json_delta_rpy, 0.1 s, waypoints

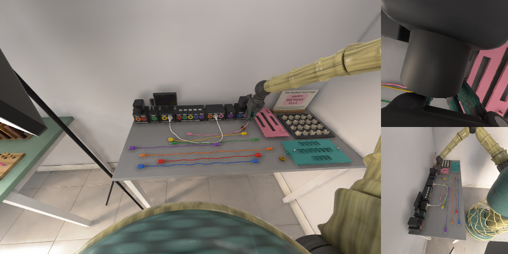R 790 -435 63, 12 0 -99, 0 -100 0, 11. Base. Camera 131 -5 645, 71 -3 -71, -5 -100 0

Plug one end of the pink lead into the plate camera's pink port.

{"arm": {"position": {"x": 0.3, "y": 0.5, "z": -0.5}, "rotation": {"roll": 0.1, "pitch": -0.3, "yaw": -0.4}, "grip": 0.19}, "base": {"forward": 0.2, "left": 0.0, "turn_left": -0.1}}
